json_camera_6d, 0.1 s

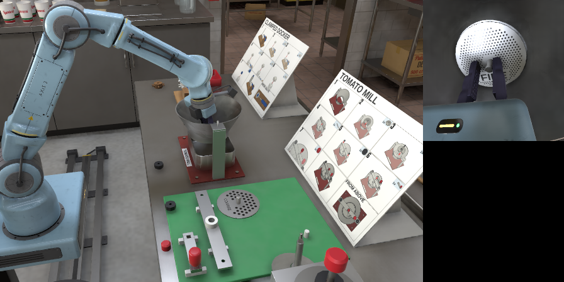R -5 -43 1110, 20 74 64, 60 42 -68, 22. Base. Camera 660, 0 -85 -53
{"arm": {"position": [-0.005, -0.043, 1.110], "rotation": [0.774, -0.521, 0.360, 0.601, 0.423, -0.678], "gripper": 0.022}, "base": [0.000, 0.000, 0.000]}

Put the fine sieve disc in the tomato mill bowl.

{"arm": {"position": [-0.004, -0.043, 1.110], "rotation": [0.773, -0.522, 0.360, 0.601, 0.423, -0.679], "gripper": 0.022}, "base": [0.000, 0.000, 0.000]}
